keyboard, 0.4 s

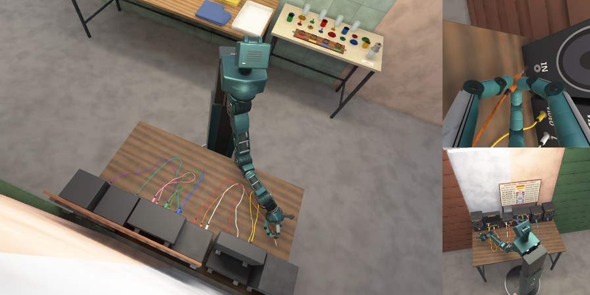R 433 1293 163, 11 59 -80, -82 -41 -41, 10, tips 0 -15 152, 8 5 150, -13 8 153. Base. Camera 1374, 10 88 47, 99 -11 0

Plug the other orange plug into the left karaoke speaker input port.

> r2 k3 e13 x10
